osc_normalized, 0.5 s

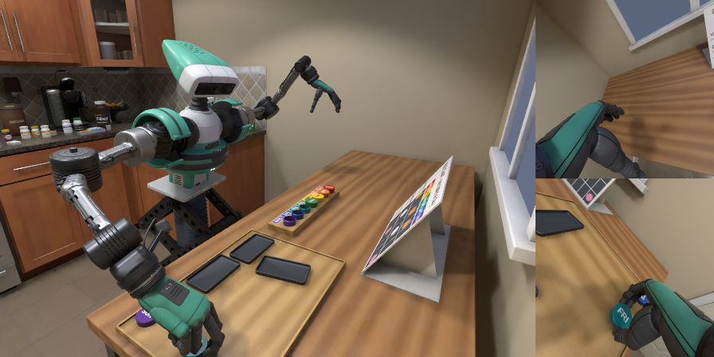R 501 -614 28, 0 0 -100, 98 22 0, 38, tips 15 21 124, 24 74 125, 6 74 125, -10 40 62, -21 40 56. L 430 421 309, 1 0 -100, -91 -42 -1, 96, tips 15 12 123, 21 -106 124, 4 -106 125, -13 -107 122, -28 -104 102. Base. Camera 776 -893 464, -41 85 -34, 90 43 0

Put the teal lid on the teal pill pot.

[0.001, 0.470, 0.310, 0.000, 0.000, 0.000, 0.52, 0.002, -0.014, 0.006, -0.001, 0.007, 0.001, 0.001, 0.001, 0.000, 0.001, 0.005, -0.025, -0.004, 0.002, -0.019, 0.000, 0.000, 0.000, 0.000, 0.000, 0.000, -1.00, 0.000, 0.000, 0.000, 0.000, 0.000, 0.000, 0.000, 0.000, 0.000, 0.000, 0.000, 0.000, 0.000, 0.000, 0.000, 0.000, 0.000, 0.000]
